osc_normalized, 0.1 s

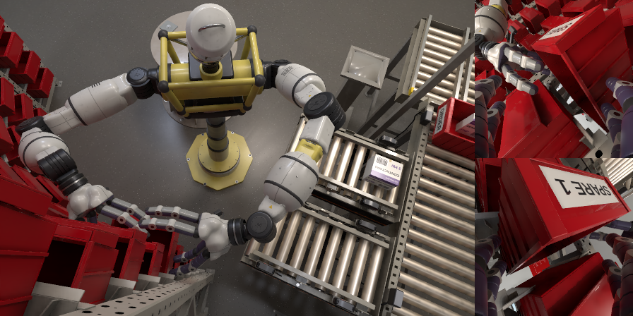R 803 -355 1347, 75 49 -44, -31 85 43, 202, tips 30 -117 235, 29 117 235, -29 117 235, -29 -116 235. L 820 -203 1390, 2 -96 -28, 63 23 -74, 202, tips 30 117 234, 29 -117 235, -29 -117 234, -29 116 234. Camera 913 10 2365, -36 6 -93, 10 99 3

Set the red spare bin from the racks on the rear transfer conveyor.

[-0.003, 0.017, 0.000, 0.006, 0.003, 0.007, -1.00, 0.000, 0.000, 0.000, 0.000, 0.000, 0.000, 0.000, 0.000, 0.000, 0.000, 0.000, 0.000, -0.012, -0.014, 0.001, -0.009, 0.004, -0.007, -1.00, 0.000, 0.000, 0.000, 0.000, 0.000, 0.000, 0.000, 0.000, 0.000, 0.000, 0.000, 0.000]
